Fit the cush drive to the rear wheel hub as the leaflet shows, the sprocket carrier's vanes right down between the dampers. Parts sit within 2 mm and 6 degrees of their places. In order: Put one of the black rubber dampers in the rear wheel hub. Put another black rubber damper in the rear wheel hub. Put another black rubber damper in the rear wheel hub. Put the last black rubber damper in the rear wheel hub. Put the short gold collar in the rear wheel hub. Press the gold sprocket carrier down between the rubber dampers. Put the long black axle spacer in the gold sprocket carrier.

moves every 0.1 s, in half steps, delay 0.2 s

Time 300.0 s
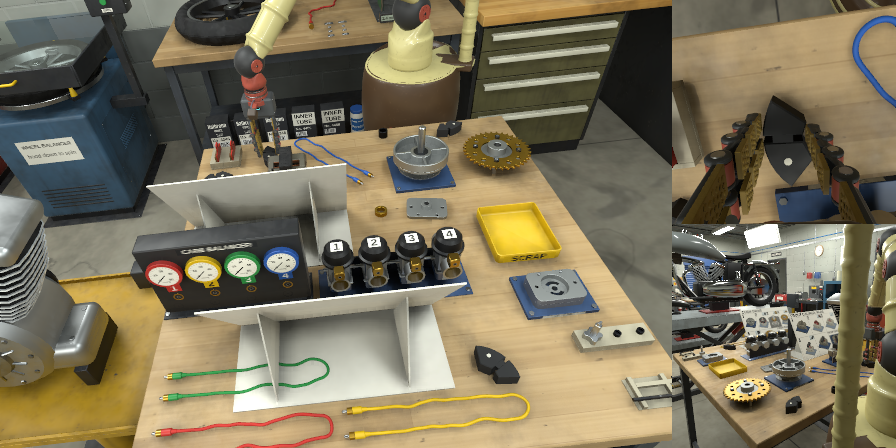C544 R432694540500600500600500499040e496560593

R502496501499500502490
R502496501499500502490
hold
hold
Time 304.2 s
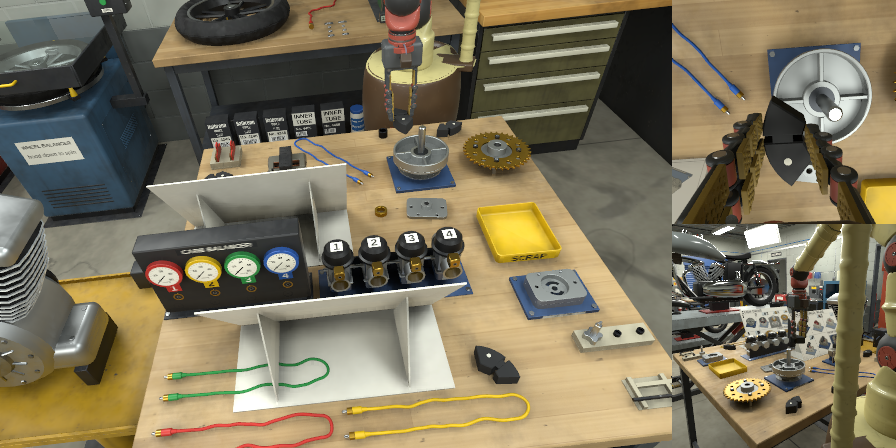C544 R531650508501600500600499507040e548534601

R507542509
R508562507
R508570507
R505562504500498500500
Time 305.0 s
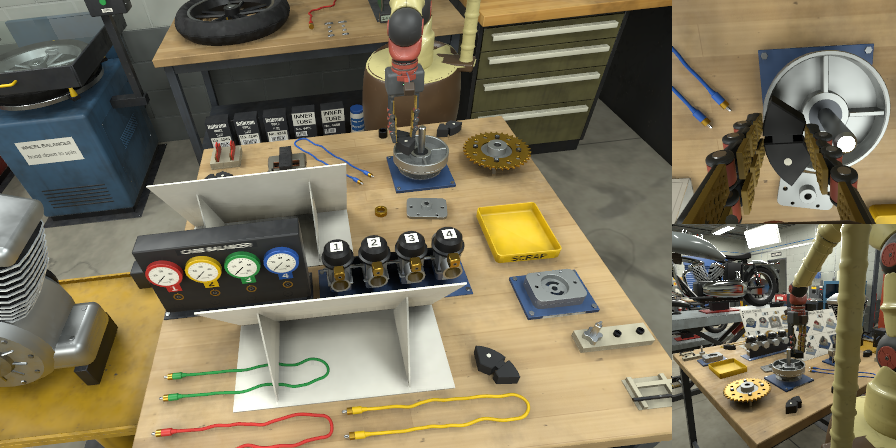C544 R533670510501600501600499507040e547539594

R499498504
hold
hold
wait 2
R496496505
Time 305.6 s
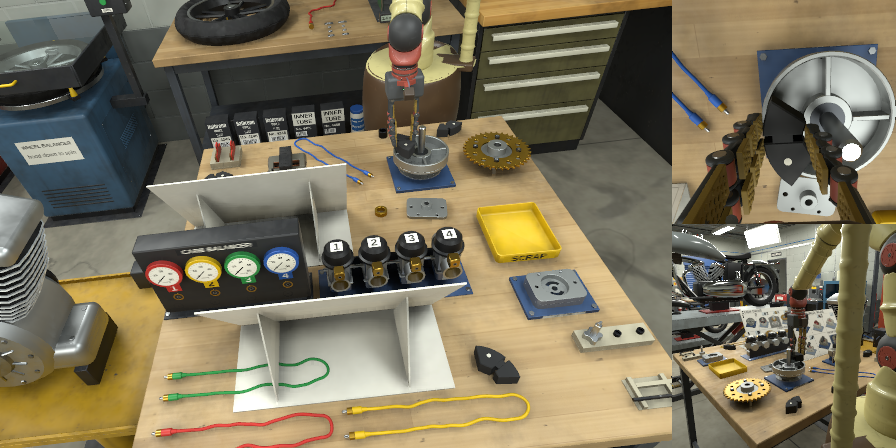C544 R533671510501600501600499507040e547540593

hold
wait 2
R499498502
R501502503
R503506503
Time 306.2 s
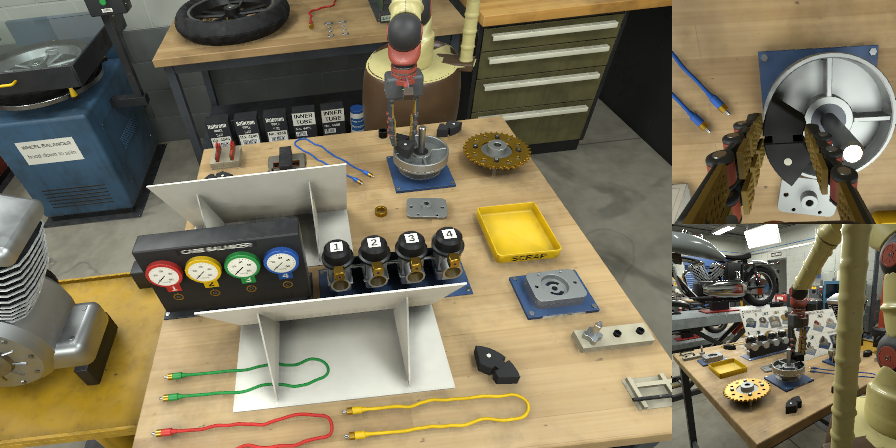C544 R533671510501600501600499507040e547539593

R501506504
R499506504
R499506504
R499508502
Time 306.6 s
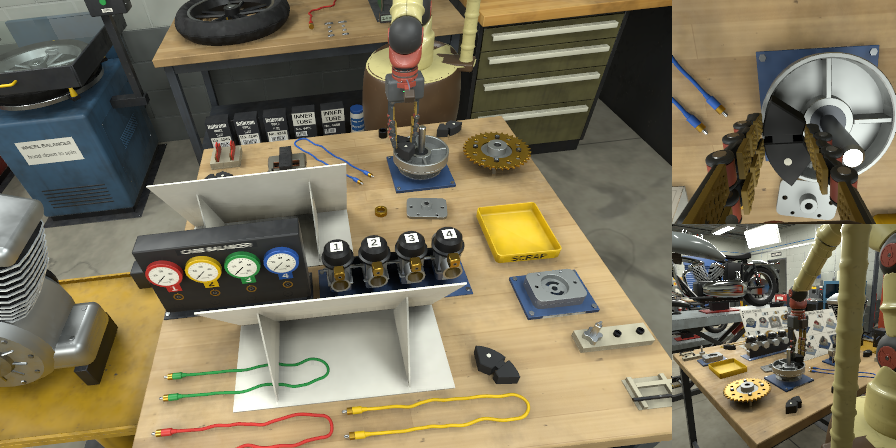C544 R534673510501600501600499508040e547540593

R499508502
R499506502
R499506504
R499506504
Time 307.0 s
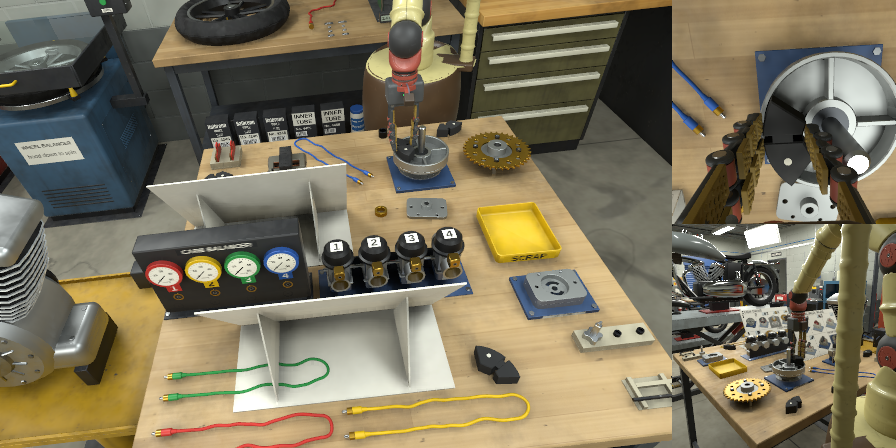C544 R534675510501600501600499508040e547541591

R499506504
R499506502
R499506502
R499504502
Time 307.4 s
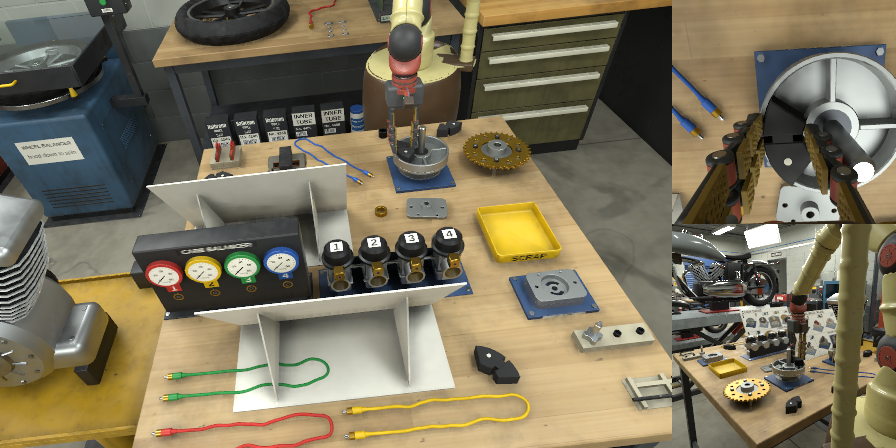C544 R534678510501600501600499508040e547542590

R499500504
hold
hold
hold
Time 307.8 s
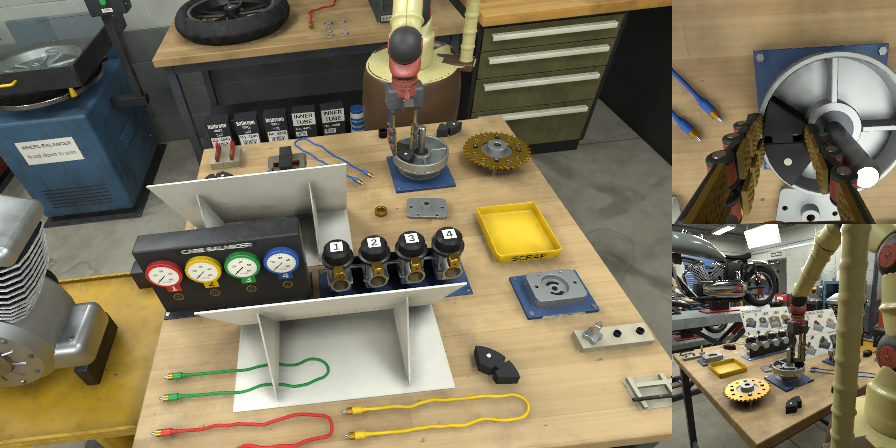C544 R534679510501600501600499508040e546542590

R499496502500500500515
R499496502500500500504
hold
hold
R497486503
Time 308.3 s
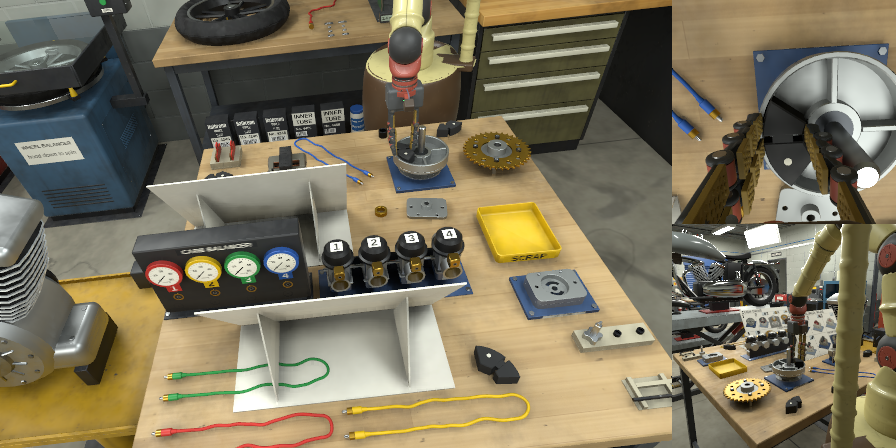C544 R534679510500600501600499508042e546542590

R497464503
R495436502
R490408503500496500500
R473400503500488500500
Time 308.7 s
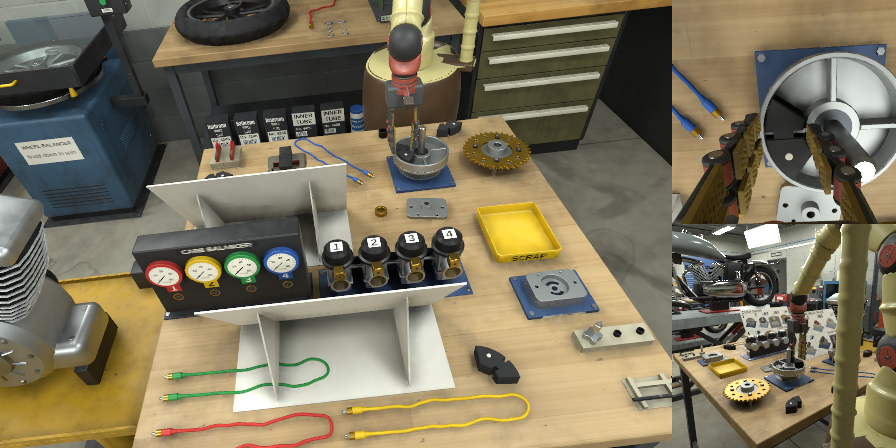C544 R533674510501600501600499507044e547540593

R446410502500480500500
R418438503500474500500
R398468500500468500500
R389490502502466501500
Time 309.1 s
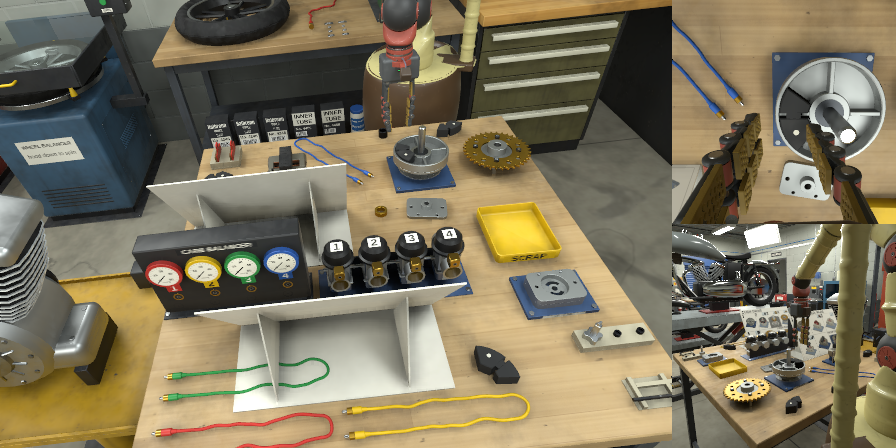C544 R526655510500600500598500518044e545535600

R385496501500464500500
R386498504500464500500
R387498506499466502500
R388496504499466504500
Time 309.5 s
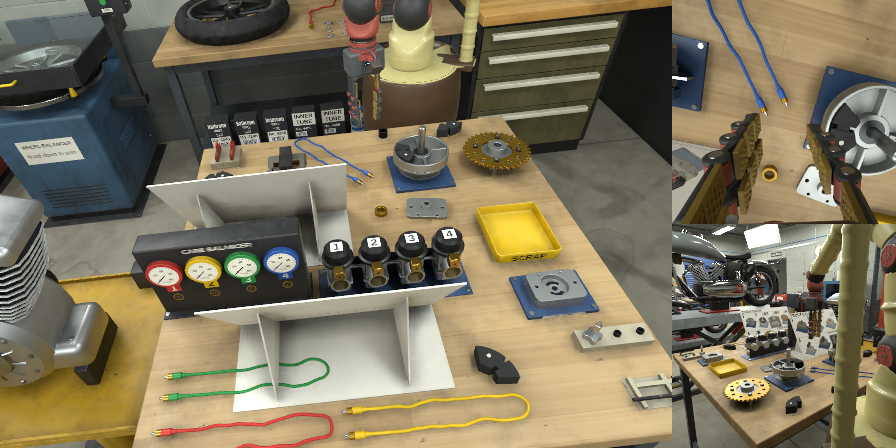C544 R503653510502600501591498542044e536537597

R388496504499464502500
R387498502499464502500
R387500502499466502500
R389498502499466502500
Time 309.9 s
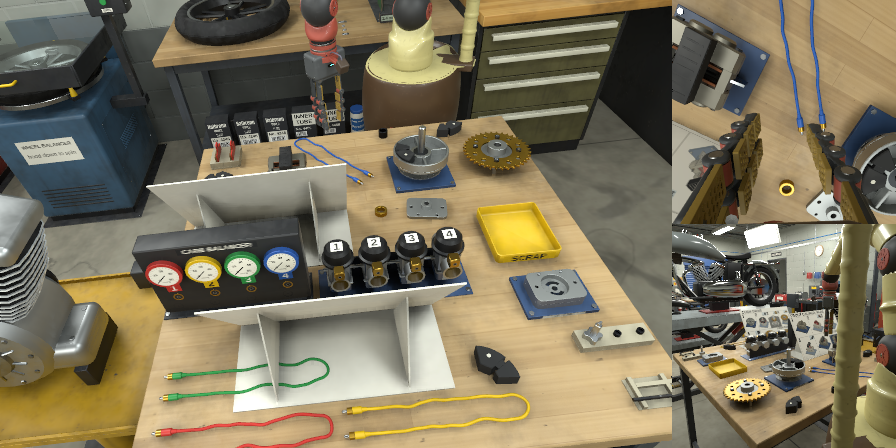C544 R479653510502600501577498564044e525542593

R389496502499464504500
R390498505499464504500
R390498503499466502500
R390498503499466502500
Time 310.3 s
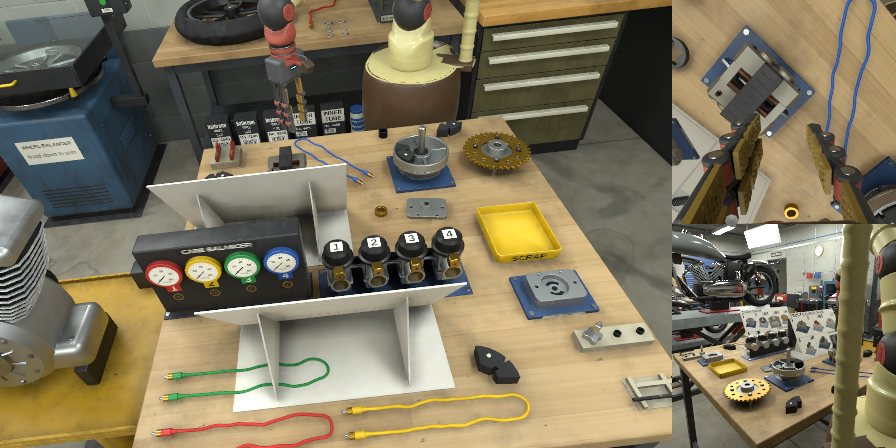C544 R455653510501600501558499581044e513548589

R390498503499464502500
R390498503499464504500
R391496501499466504500
R393500502499466502500
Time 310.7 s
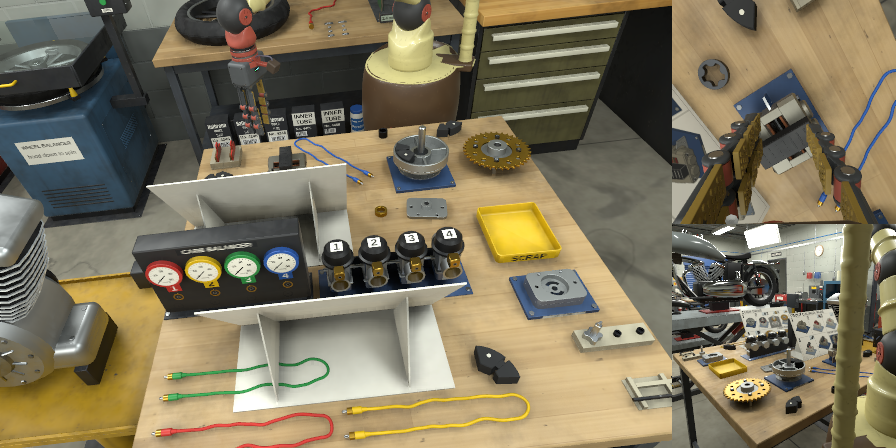C544 R432654511502600501535499594044e499558584

R395504503499466502500
R399520502499466504500
R406538500499466504500
R423562500499472502500
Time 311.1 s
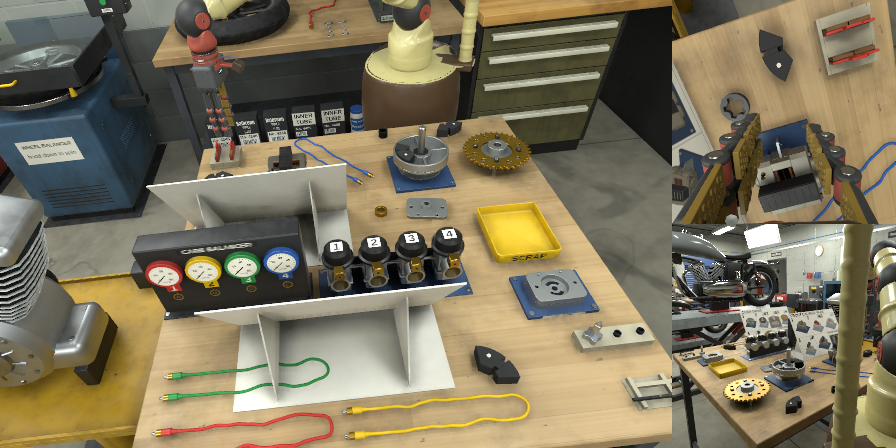C544 R408655511501600500511499599044e484574580

R447584500499480502500
R472590501499488502500
R493578502
R504556501
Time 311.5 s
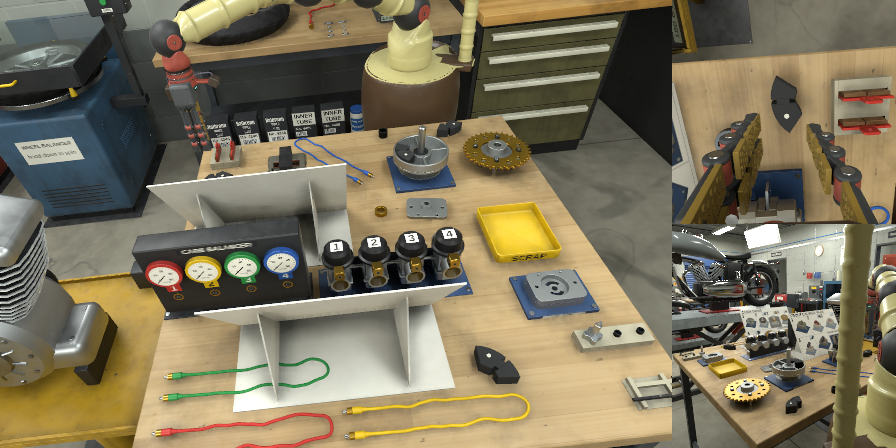C544 R393670511502600501492499600044e474593577

R506536502
R506520502
hold
hold
